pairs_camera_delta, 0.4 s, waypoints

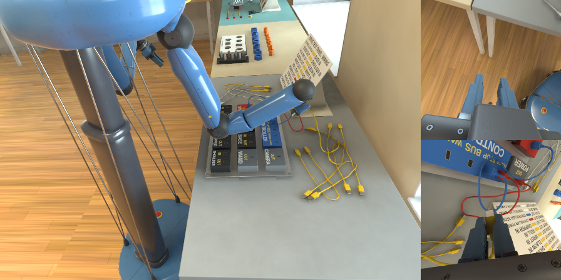R 336 -129 1205, 11 16 98, -52 -83 20, 15. L -279 -435 1668, 62 54 57, 9 67 -74, 25. Base. Camera 807, -9 -80 -60

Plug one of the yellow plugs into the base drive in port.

R: position x=-2 y=-1 z=-1 rotation rx=+0.1 ry=+0.2 rz=-0.1 grip=-15 | L: position x=-3 y=+0 z=-1 rotation rx=+0.1 ry=+0.1 rz=-0.2 | base forward=-66 left=+49 turn_left=+0.2
